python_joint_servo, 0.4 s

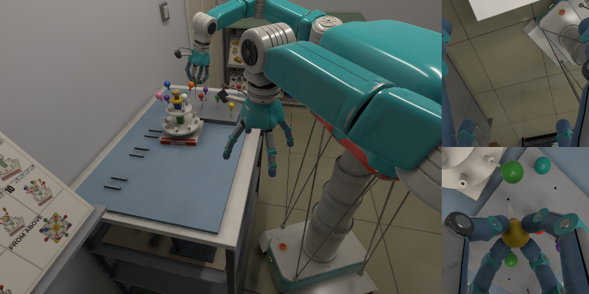R joints 80 86 -78 104 -90 75 -21, 487 -431 1044, 24 -7 -97, -54 -84 -7, 18, tips 0 -16 121, 17 0 121, 0 15 121, -15 0 120. L joints 98 48 -69 100 -74 96 -16, 430 128 1125, 0 0 -100, 0 -100 0, 126, tips 0 73 123, 73 0 123, 0 -73 123, -73 0 123. Torso joints 478. Base. Camera 593 505 1473, -16 -75 -64, -97 24 -4
right.servo_j([1.403, 1.510, -1.355, 1.808, -1.569, 1.301, -0.368])
right.gripper.move(0.018)
right.move_thumb(0.000, -0.016, 0.121)
right.move_index(0.017, 0.000, 0.121)
right.move_middle(0.000, 0.015, 0.121)
right.move_ring(-0.015, 0.000, 0.120)
left.servo_j([1.706, 0.846, -1.211, 1.749, -1.292, 1.677, -0.284])
left.gripper.move(0.126)
left.move_thumb(0.000, 0.073, 0.123)
left.move_index(0.073, 0.000, 0.123)
left.move_middle(0.000, -0.073, 0.123)
left.move_ring(-0.073, 0.000, 0.123)
torso.move(0.478)
base.move(0.000, 0.000, 0.000)

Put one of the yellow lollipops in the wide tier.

right.servo_j([1.378, 1.613, -1.302, 2.011, -1.633, 1.134, -0.444])
right.gripper.move(0.003)
right.move_thumb(0.000, 0.005, 0.107)
right.move_index(-0.014, 0.000, 0.098)
right.move_middle(0.000, -0.015, 0.099)
right.move_ring(0.015, 0.000, 0.098)
